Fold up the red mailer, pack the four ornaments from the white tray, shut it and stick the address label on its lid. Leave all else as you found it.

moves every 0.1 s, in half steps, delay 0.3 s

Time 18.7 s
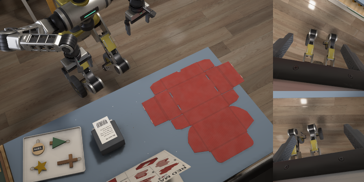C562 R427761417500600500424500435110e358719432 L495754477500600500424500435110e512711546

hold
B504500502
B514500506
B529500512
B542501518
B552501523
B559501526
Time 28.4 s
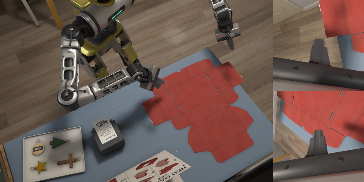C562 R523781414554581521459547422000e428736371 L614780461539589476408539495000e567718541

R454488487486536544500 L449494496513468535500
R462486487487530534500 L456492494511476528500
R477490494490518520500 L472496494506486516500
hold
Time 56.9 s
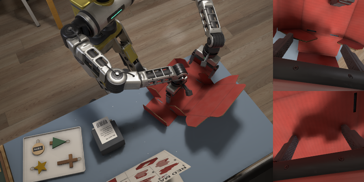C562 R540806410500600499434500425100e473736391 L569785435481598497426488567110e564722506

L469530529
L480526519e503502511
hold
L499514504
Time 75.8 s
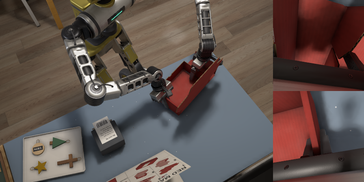C562 R531805393534589469433499426009e452737377 L573806444497600497434496425110e566724511

L496468491497500497500
L491464487495500495500
L486462482493500494500
L482464476491500495500
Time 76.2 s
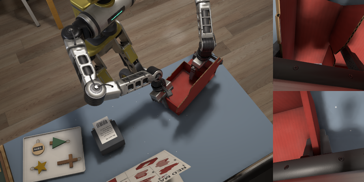C562 R531805393534589469433500426009e452737377 L572802443497600497434495425110e565721512

L477464471485502500500
L472464467479502507500
L468470464474504511500e504494524
L467478462469504514500e505502526
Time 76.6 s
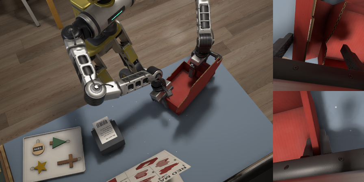C562 R531805393534589469433499426009e452737377 L570794440501600491434495425110e565717513

L465488461467506516500
L467502468467506520500
L481514485464508523500
L497526503464508523488
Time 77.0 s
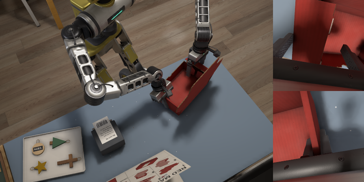C562 R531805393534589469433499426009e452737377 L564785434496596474433478429110e566715519

L514514510465506515500
L515512513474504505466
L514520508492500492500
L512524503510494480484
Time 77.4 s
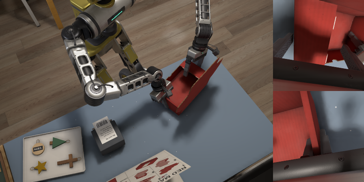C562 R531805393534589469433499426009e452737377 L562786433483587453434455441098e568725530

L509526498518490474500e496460464
L507528498521490470491e494458455
L508532500521488470500
L510534501521486470491
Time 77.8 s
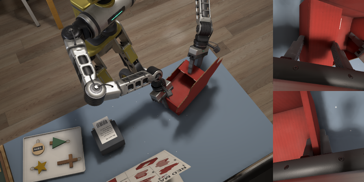C562 R531805393534589469433499426009e452737377 L565790434491586450431459441060e568722530

L512534503519486468500
L513534504517488467490
L515532506509490474487
L515530506501494482485
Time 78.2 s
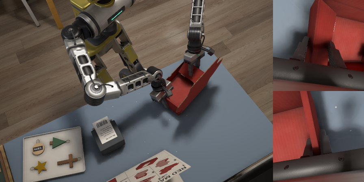C562 R531805393534589469433499426009e452737377 L566796435515592464430484430042e566717519

L514534510499496489500
L511538507499498496500
L509532507
L509518507
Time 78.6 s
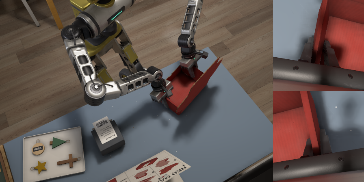C562 R531805393534589469433500426009e452737377 L568800436532590469433499426020e565717514

hold
hold
L509514507502500501490
hold
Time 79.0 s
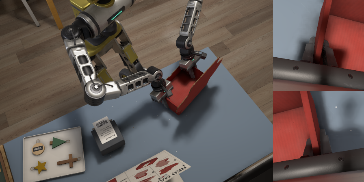C562 R531805393534589469433500426009e452737377 L568803436534588468433499426018e565719514

L505514504
hold
L506518502
L508526500500500500497
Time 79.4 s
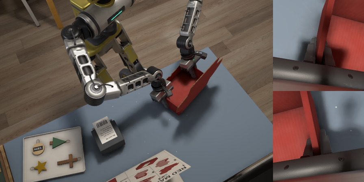C562 R531805393534589469433500426009e452737377 L569804437534589469434500425011e565719514

L511532499501498498497
L513538499e504532495
L513544497502498499500e505540497
L513548497e505542497
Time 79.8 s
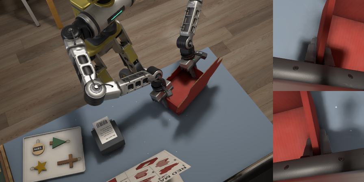C562 R531805393534589469433500426009e452737377 L569804437534589469434500425010e566719514

L513548497e504538495
L515548498e501528490
Le499524487
L515548498503498497500
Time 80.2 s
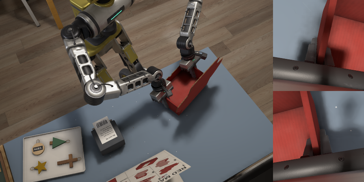C562 R531805393534589469433500426009e452737377 L569805437535589470434500425010e566722514

L516546500504496495506
L518546501507494491500
L518546503508492492500
L516546500
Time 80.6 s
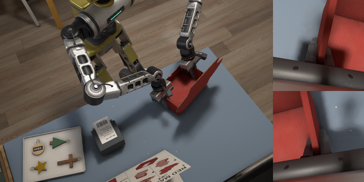C562 R531805393534589469433500426009e452738377 L569805437535589470434501425009e566723514

L515540498
L513528499
L513524499
L513524499
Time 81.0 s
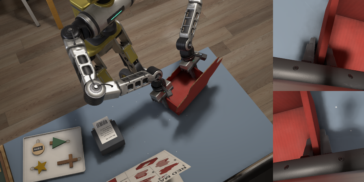C562 R531805393534589469433500426009e452738377 L570805437537589474435504424016e566723513

hold
hold
R504510499499498496517e500496500 L505512495494500498510
R506492500 L500494494491502502500
R501456502499498496500 L496458499491502502500
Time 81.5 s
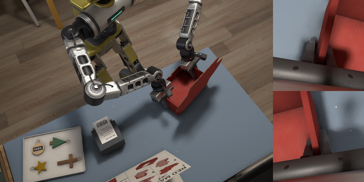C562 R531805393534589469433500426009e452738377 L570805437537589474435505424016e566723513

R496418507 L493420504e498458529
R489400509 L489400509e493446525
R482408505 L493406511502500501500e491448525
R449440490503504503500 L515422521507500506500
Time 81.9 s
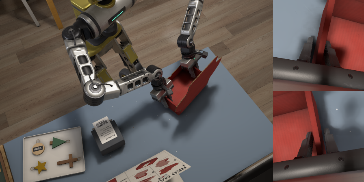C562 R532799394536589470434501425026e451735376 L569799437534589469434500425026e567722517

R413472478505510505500 L533434530511500511500
R396488471507512506500 L540444536517500519500
R394490471509512505500e396494486 L540446536521500522474
R392490470509512507500 L538448535522500525500
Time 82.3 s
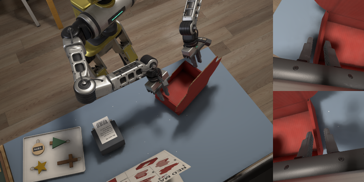C562 R523782393535589470432502426026e444726374 L570780441532590472434500425026e565711523

R390490470507512506500 L538446535520500524500
R392490470507512506500 L536450535520500524500
R392490470509512507540 L532452534519500522500
R392490470509512507540 L526460526516500517500
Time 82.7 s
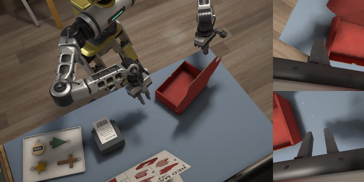C562 R501779387529592472426503433026e423725371 L578768449516598486434500425000e564708528

R392490470509512507540 L519470520513500512500
R392490472507510506540 L509484511509500507500
R392490472507510506539
R392488470509512507500
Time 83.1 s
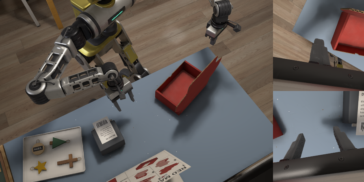C562 R475776380523594476420504440071e392728377 L585758455500600499434500425000e564706525

R392488470509512507500
R392488470507512506500e428534572
R392490470507512506500e442536569
R392490470509512507500e451532565
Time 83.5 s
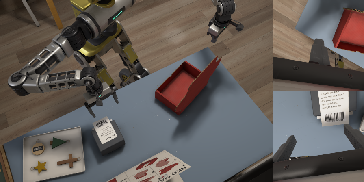C562 R454774375518596479416504446110e376732387 L585757456499600501434500425000e564706524

R392488470509512507500e461528560
R392488470507512506500e468518557 Le498496499
R394488471507512506500e468496556
R392488470509512507500e469474554
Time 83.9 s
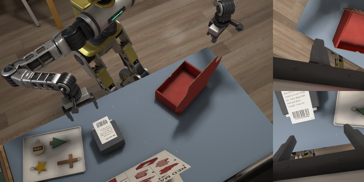C562 R429771368512598484411504455110e360741406 L585757456500600501434500425000e564706524

R394488471509512507500e475458547
R398488472507512506500e480452542
R404488473505510505500e485462531
R421490478505508505500e492470523 Le500500500
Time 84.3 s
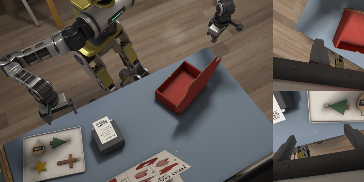C562 R408769363508599488408503462110e355739415 L585757456500600501434500425000e563706524

R442494484503506503500e496472515
R469496491501504502500
hold
hold
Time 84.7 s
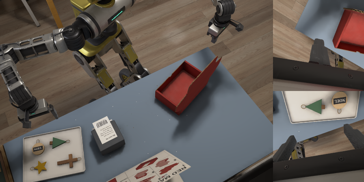C562 R390766358504600492405502468110e352731422 L585757456500600501434500425000e563706524

R500502500
hold
R500500500
hold
R500498500 L499500502
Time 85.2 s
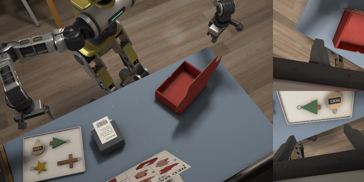C562 R387766357504600492405501469110e352729423 L585757456500600501434500425000e563706524

hold
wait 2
R502512494498490499460e499490504 Le502490501
R505526491499478498460
R507536489497468497474 L500502500
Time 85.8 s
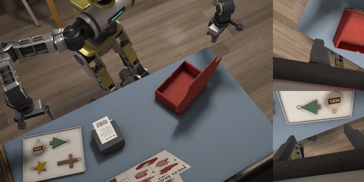C562 R387766357504600492405501469110e352729423 L585757456500600501434500425000e563706524

R508540488497464497500
R508540488495464495500
R508540488495462495500
R508542488495462496500
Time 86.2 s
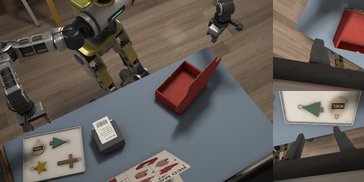C562 R388772355507599492412502453066e351728423 L585757456500600501434500425000e564704524

R508542486497462497500
R508540488497464497500
R508540488495464496500
R508542488495464495500e505518491
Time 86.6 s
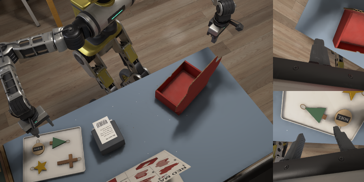C562 R390781353512599491429503430066e352730422 L585757456500600501434500425000e564705524

R508542488497462495500
R510542488497462497500
R507542489495466496500
R507550489497478497500
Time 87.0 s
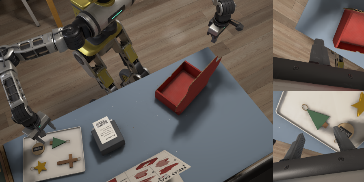C562 R392789350518598493450503413066e352732420 L585757456500600501434500425000e564704524

R505558491498490499500
R504554493
R501540496
R500522500
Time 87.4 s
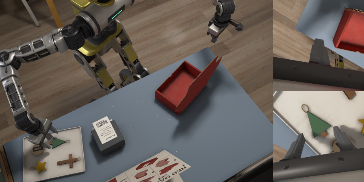C562 R393800348521598495470501405066e354734417 L585757456500600501434500425000e564704524

R499514502
R499514502502500501460
R499514502502500501460
R499516502502500501460
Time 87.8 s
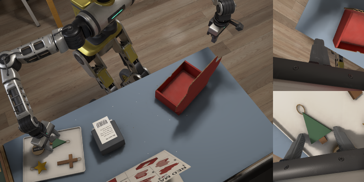C562 R394806347521598493470500405066e355734414 L586757456500600500434500425000e564704524

R498514501502500501490
R498514501502500501490
R498514501502500501490
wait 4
R498492501e499508502
R499464502
R513426506
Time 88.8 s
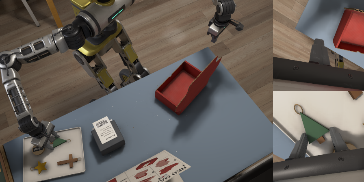C562 R394806347521598494470500405050e355735414 L586757456500600500434500425000e564704524

R529408516500502500500
R558426531500504500500
R581454543502504501500e501494496
R594476549502504501500e506502487
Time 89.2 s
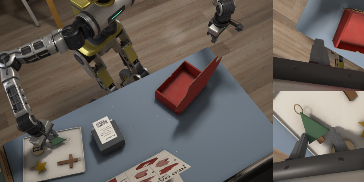C562 R394798347521598494470501405050e354735416 L585757456500600501434500425000e564704524

R600488550501504498500
R602494553501504498500
R600496552
R600494550500502500500
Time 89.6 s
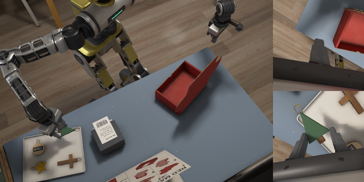C562 R410786355520598494467500406050e354733415 L585757456500600501434500425000e564704524

R600494552500504500500e537500442
R600494552502504499500e547502434
R600494552502504499500e557498429
R600494552500504500500e569494424
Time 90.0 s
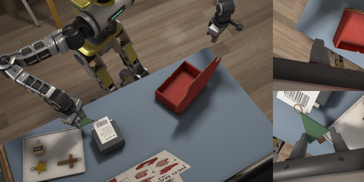C562 R434785368520598493465500406050e361732404 L585757456500600501434500425000e564704524

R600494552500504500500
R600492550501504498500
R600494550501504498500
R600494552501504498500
